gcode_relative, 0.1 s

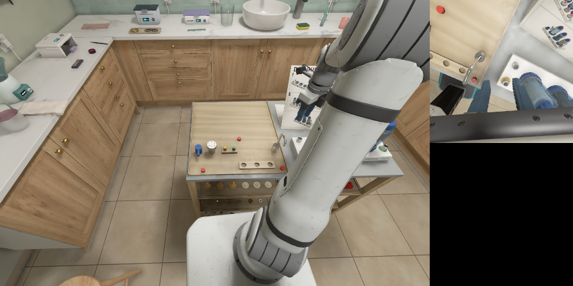R 468 -245 213, 0 0 -100, 47 -88 0, 35. Base. Camera -3 143 702, 60 -6 -80, -10 -100 0

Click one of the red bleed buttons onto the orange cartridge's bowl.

G91 G1 X5.4 Y18.7 Z-12.8 A0.1 B0.0 C3.1 S35.1
